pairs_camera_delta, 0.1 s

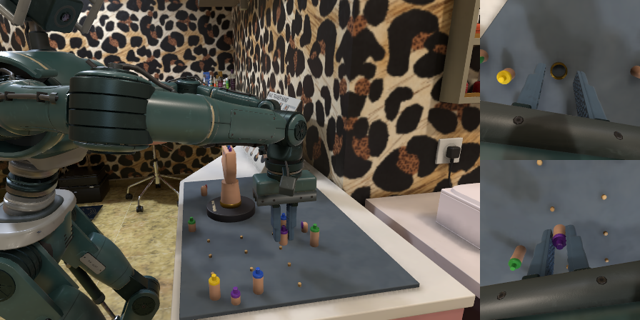R 85 143 615, 3 96 29, -99 7 -14, 16. L 132 44 1005, 19 98 8, -78 20 -59, 37. Base. Camera 386, -3 -96 -29

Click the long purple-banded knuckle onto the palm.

R: position x=-21 y=-45 z=+27 rotation rx=+0.0 ry=-0.1 rz=+0.1 grip=-16 | L: position x=+0 y=+0 z=+0 | base forward=+0 left=+0 turn_left=+0.0
